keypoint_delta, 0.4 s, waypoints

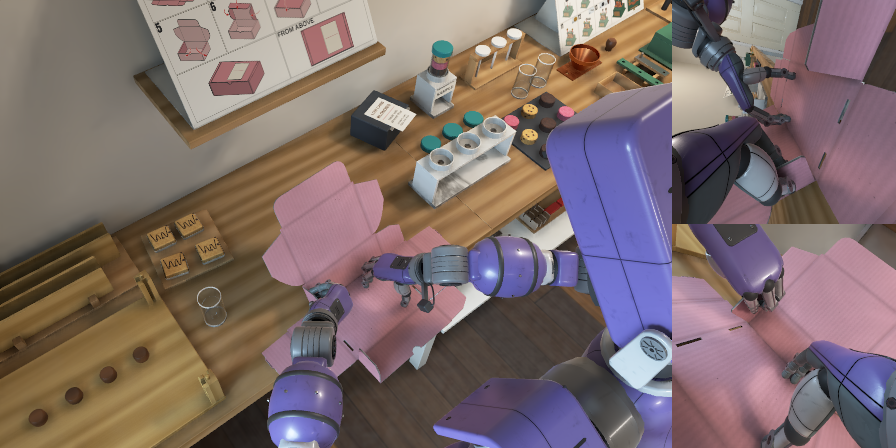R 129 1103 615, -2 100 3, -84 -4 54, 77, tips 14 1 124, 21 92 126, 4 93 126, -12 94 122. L -16 1068 571, -43 71 56, -79 0 -61, 0, tips 15 -35 124, 21 -47 124, 3 -47 125, -12 -47 121. Base. Camera 1121, 2 81 59, 100 -2 0

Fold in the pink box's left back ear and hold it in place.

R500492504509497490501504495t501499500i500501500m500501500r500500500 L505516494494491506494491506t506462479i497523487m502512493r501504498 B500500500
